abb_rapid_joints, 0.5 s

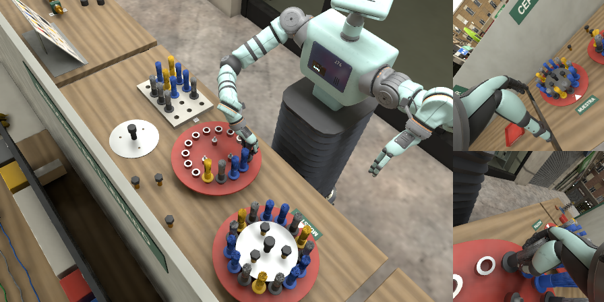R joints 53 28 -43 89 109 -93 -18, 441 -13 125, 0 0 -100, -17 99 0, 22, tips 12 23 104, 20 58 105, 4 58 105. L joints -5 102 47 109 133 -107 60, 360 421 459, 0 0 -100, -100 0 0, 81, tips 13 10 103, 18 -89 104, 3 -90 105. Torso joints 338. Base. Camera 1099 582 1291, -40 -44 -80, -78 63 4
T_ROB_R: MoveAbsJ [52.7,27.9,-43.3,88.7,109.4,-92.8,-17.6], vmax, fine, tool0;
T_ROB_R: g_MoveTo 21.9;
T_ROB_R: Set_thumb [11.5,23.4,103.8];
T_ROB_R: Set_index [20.0,57.9,104.8];
T_ROB_R: Set_middle [4.4,57.9,104.5];
T_ROB_L: MoveAbsJ [-5.3,101.7,46.7,108.8,133.4,-107.0,60.0], vmax, fine, tool0;
T_ROB_L: g_MoveTo 80.6;
T_ROB_L: Set_thumb [12.7,10.3,103.3];
T_ROB_L: Set_index [17.8,-89.0,104.3];
T_ROB_L: Set_middle [3.4,-89.5,105.2];
Set_torso [338.2];
Set_base [0.0,0.0,0.0];

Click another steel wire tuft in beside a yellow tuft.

T_ROB_R: MoveAbsJ [58.5,34.1,-40.9,94.6,116.3,-96.2,-7.2], vmax, fine, tool0;
T_ROB_R: g_MoveTo 35.4;
T_ROB_R: Set_thumb [12.0,15.8,103.8];
T_ROB_R: Set_index [20.0,63.0,105.9];
T_ROB_R: Set_middle [5.4,62.8,105.4];
T_ROB_L: MoveAbsJ [-5.4,101.8,46.6,109.0,133.2,-106.7,59.9], vmax, fine, tool0;
Set_torso [339.2];
Set_base [0.0,-0.1,0.0];
